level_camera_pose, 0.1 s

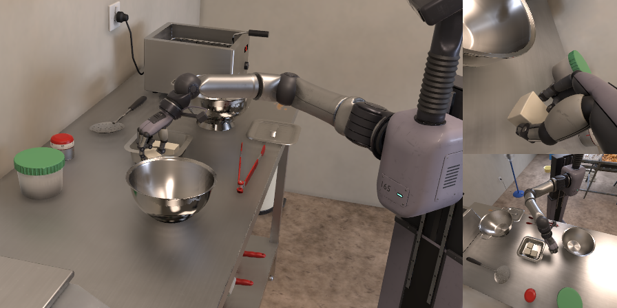R -161 693 1423, -7 100 -5, -81 -9 -58, 21, tips 12 15 105, 12 59 105, 6 36 61, -8 34 55. Camera 765, 3 43 90, 100 -6 0
R460673606493600495419491442021t500500500i500500500m500500500r500500500

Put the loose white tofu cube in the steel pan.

R461670610493600495419491442018t500501500i500498499
